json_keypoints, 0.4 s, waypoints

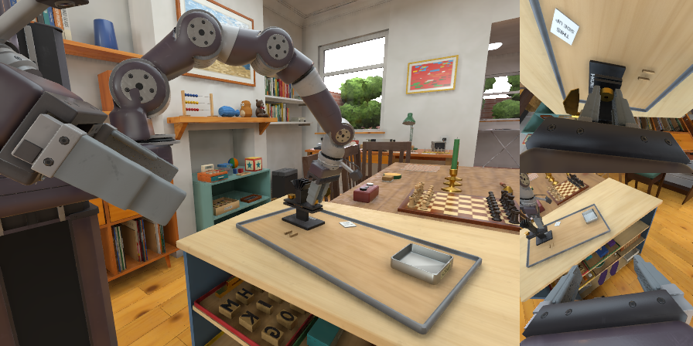R 372 53 277, 36 70 -62, 88 -47 -3, 94. L 225 619 101, -37 7 -93, -21 -98 1, 24. Base. Camera 586 -56 326, -65 74 -18, 76 65 -3
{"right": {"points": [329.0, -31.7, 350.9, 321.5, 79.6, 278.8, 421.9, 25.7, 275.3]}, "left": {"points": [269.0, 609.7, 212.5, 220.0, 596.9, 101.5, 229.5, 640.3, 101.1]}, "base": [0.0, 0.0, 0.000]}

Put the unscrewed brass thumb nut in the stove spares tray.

{"right": {"points": [328.6, -31.9, 350.9, 321.1, 79.5, 278.9, 421.5, 25.6, 275.4]}, "left": {"points": [268.8, 609.9, 227.0, 220.4, 599.7, 115.9, 229.5, 638.3, 115.5]}, "base": [0.0, -0.2, 0.000]}
